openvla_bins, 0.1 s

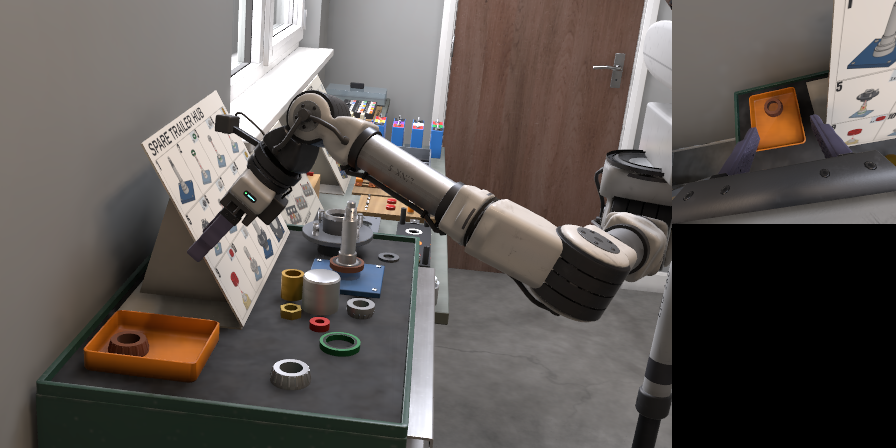R -171 21 1149, -67 68 30, 10 -32 94, 71. Base. Camera 567, 7 -94 -33

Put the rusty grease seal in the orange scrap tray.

143 123 138 128 128 128 165 128 128 128
